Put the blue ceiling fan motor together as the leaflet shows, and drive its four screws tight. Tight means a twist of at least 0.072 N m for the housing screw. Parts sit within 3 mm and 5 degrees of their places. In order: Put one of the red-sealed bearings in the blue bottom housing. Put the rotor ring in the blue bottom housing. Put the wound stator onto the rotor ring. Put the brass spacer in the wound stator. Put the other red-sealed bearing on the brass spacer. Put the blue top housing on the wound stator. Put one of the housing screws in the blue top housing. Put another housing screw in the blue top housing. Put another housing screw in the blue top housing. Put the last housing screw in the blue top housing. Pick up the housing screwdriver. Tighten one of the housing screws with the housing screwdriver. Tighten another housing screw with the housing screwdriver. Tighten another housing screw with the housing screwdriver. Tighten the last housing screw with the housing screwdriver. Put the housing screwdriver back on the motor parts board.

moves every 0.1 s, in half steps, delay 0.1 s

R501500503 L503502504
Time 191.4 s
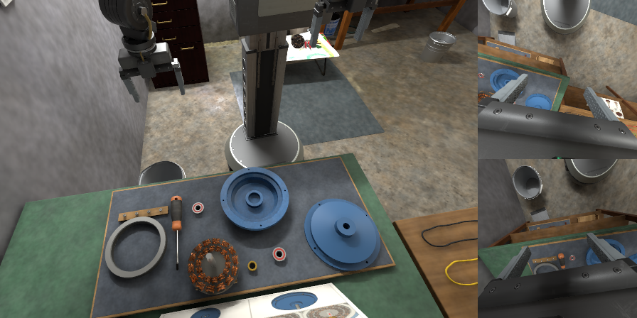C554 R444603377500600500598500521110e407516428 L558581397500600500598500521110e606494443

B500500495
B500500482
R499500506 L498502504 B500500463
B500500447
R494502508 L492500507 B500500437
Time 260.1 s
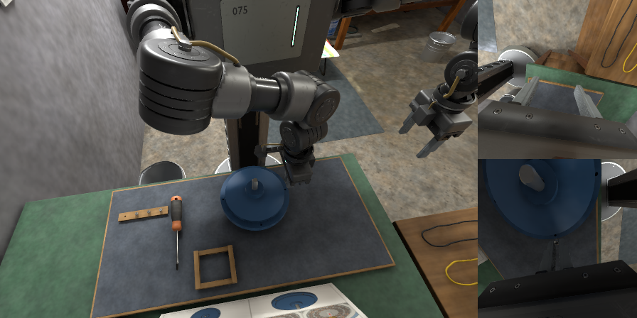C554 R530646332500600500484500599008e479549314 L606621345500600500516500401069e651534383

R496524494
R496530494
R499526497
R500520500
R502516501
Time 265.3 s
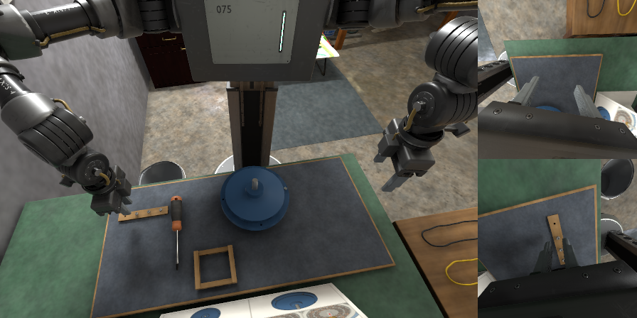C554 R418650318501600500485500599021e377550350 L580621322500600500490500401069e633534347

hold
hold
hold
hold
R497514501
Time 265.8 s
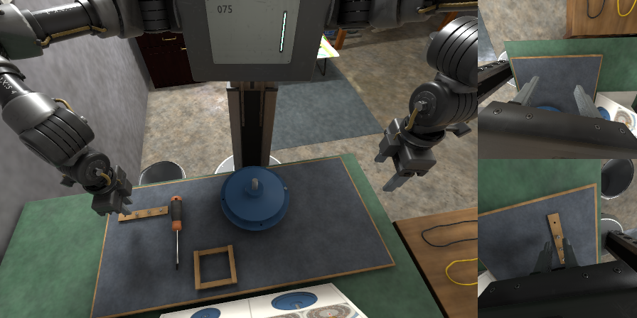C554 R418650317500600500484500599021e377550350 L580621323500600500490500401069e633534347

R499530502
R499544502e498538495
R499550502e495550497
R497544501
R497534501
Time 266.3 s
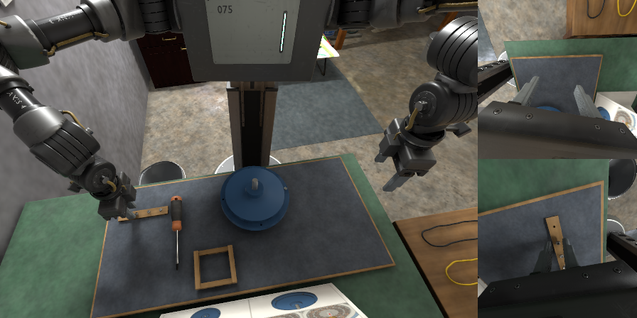C554 R418659317500600500484500599021e377556349 L581621323500600500490500401069e633534348

R500516500
hold
hold
hold
hold
R500500500500500500479
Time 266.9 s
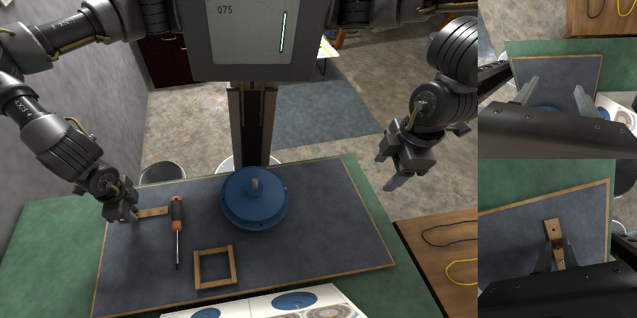C554 R418662317500600500484500599021e377560349 L581621323500600500490500401069e633534348

R500500500
hold
hold
hold
hold
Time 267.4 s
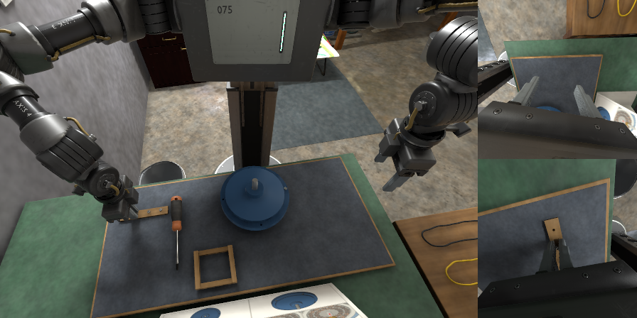C554 R418662317500600500484500599008e377560349 L580621323500600500490500401069e633534348

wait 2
R500490500
R500480500
R500464500
R506458501
R531456505
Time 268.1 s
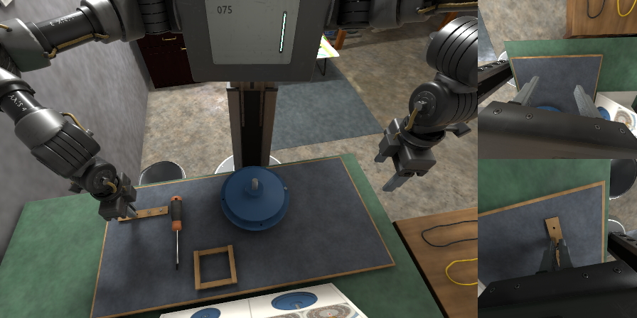C554 R418657317500600500484500599008e377558350 L580621323500600500490500401069e633534348

R563460507
R593466511
R611470511e572478447
R619474513e584474444
R621476514500500500500e590480445
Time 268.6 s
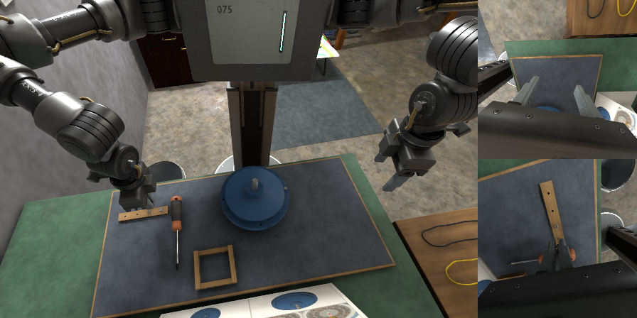C554 R437649319500600500484500599008e385553343 L580621323500600500490500401069e633534348

R620480515e598488448
R620482515
R620484515
R618484515
R608486512
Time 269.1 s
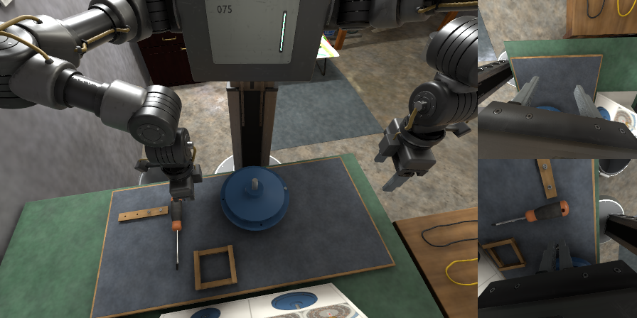C554 R465644323500600500484500599008e409549331 L580621323500600500490500401069e633534347

R593492511
R561510508e563504487
R531524505
R508522502
R500510500
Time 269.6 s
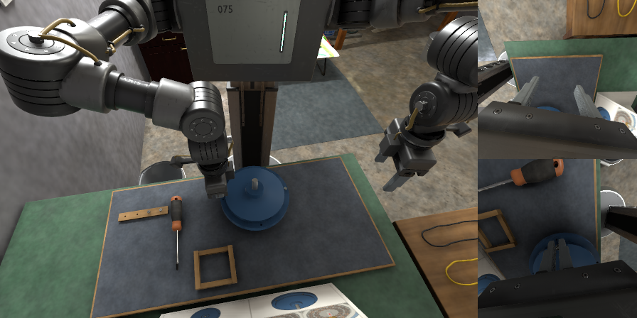C554 R482645325500600500484500599008e427550326 L581621323500600500490500401069e633534347

hold
hold
hold
R501512498
R501524494
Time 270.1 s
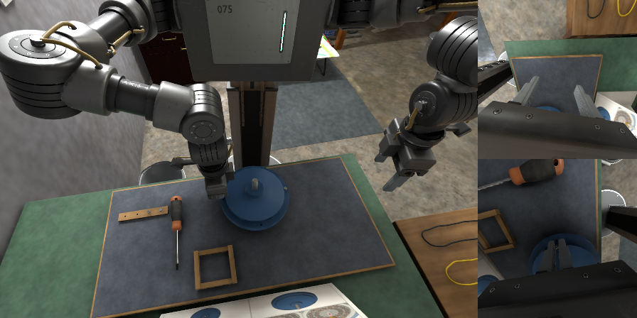C554 R482646325500600500484500599008e427551326 L581621323500600500490500401069e633534348

R500530496
R501526498
R500520500
R500514500
R500508500
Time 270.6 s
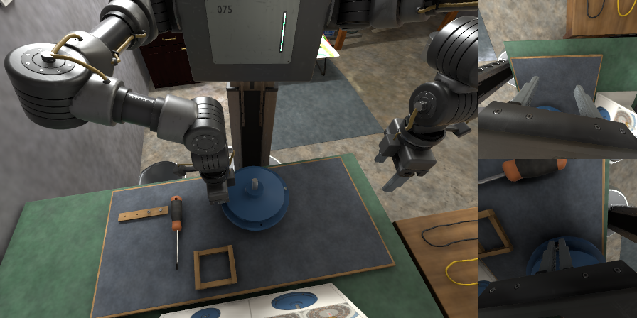C554 R482652324500600500484500599008e428555325 L581621323500600500490500401069e633534348

R499504502
hold
hold
R500500500500500500514
R500500500500500500510
hold
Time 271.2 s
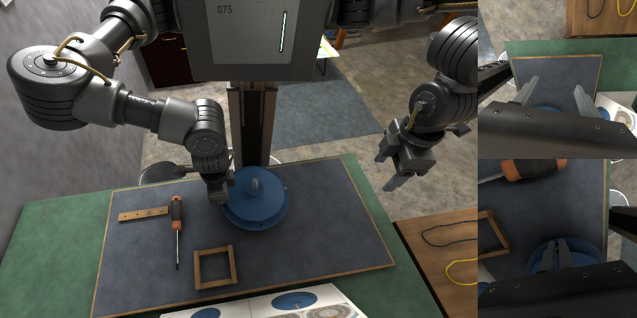C554 R482653324500600500484500599010e428556325 L581621323500600500490500401069e633534348

hold
R500490500
R500472500
R491458500
R478456500500500500503
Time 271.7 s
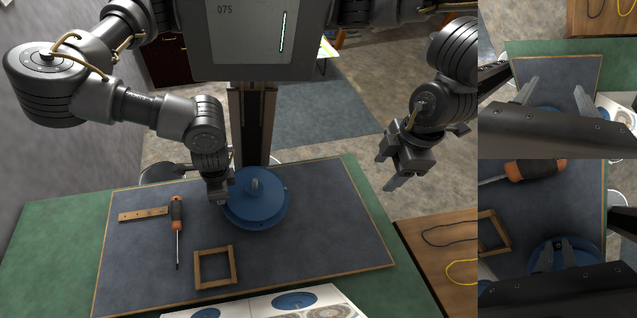C554 R482650324500600500484500599018e428555325 L580621323500600500490500401069e633534348

R453470496
R421490492
R395506490e409498526
R385514489e401500533
R384514491
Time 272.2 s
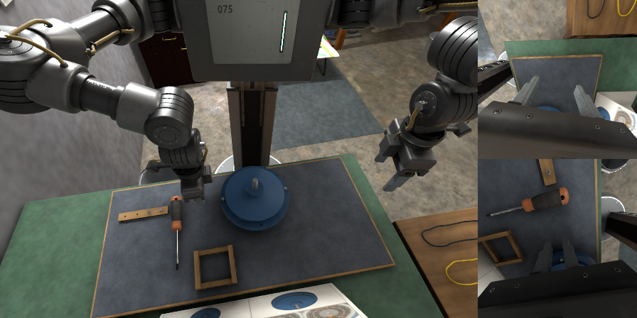C554 R466646322500600500484500599021e414550329 L581621323500600500490500401069e633534348

R386514492
R386512490
R386514490
R400512490
R421510492
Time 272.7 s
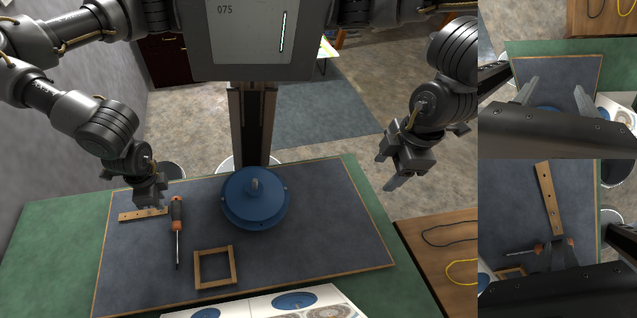C554 R438649320500600500484500599021e390552340 L581621323500600500490500401069e633534348

R453506496499500502500e471498521
R479502498
hold
R500500500
hold
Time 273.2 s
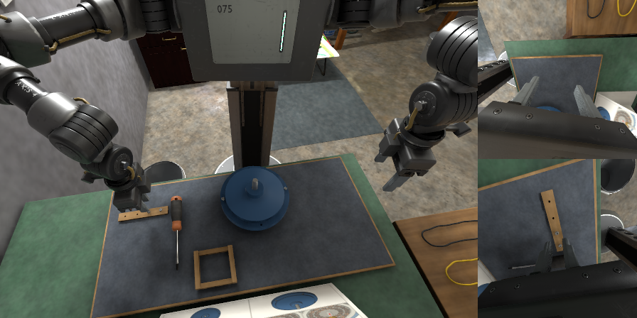C554 R430650319500600500484500599021e383553345 L581621323500600500490500401069e633534347

hold
hold
R502514501
R502528501
R500544500
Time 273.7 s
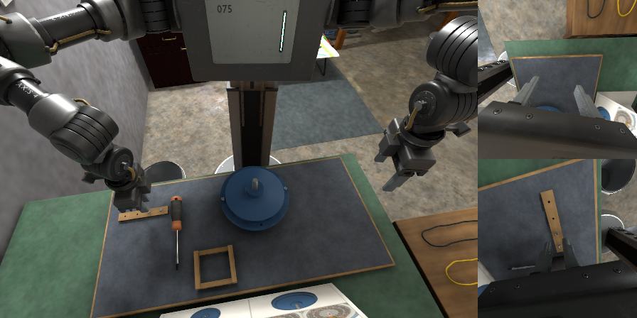C554 R430652319500600500484500599021e383553345 L580621323500600500490500401069e633534347

R498548499
R498544499
R500532500
R501518503
hold
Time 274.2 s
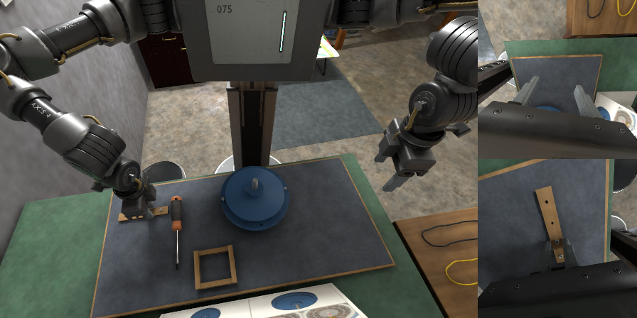C554 R430661319500600500484500599021e384560343 L580621323500600500490500401069e633534347

R500500500
hold
hold
R500500500500500500479
hold
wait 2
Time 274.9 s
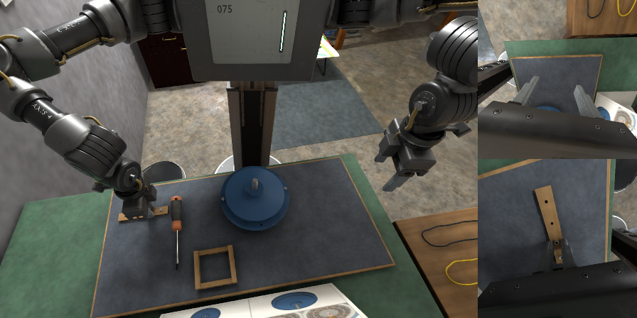C554 R430662319500600500484500599009e384561343 L580621323500600500490500401069e633534347

hold
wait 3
R500490500
R500478500
R502462501
R509452504500496500500e501464503
